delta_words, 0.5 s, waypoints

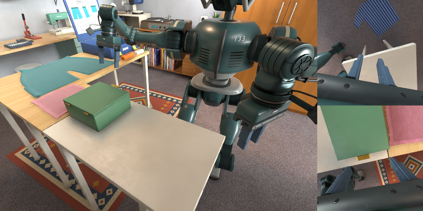R -240 282 756, -13 97 -19, -84 -1 55, 90. L 219 310 285, 0 100 0, -89 0 -46, 33. Base. Camera 482, -1 58 82, 100 1 0

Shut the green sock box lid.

done
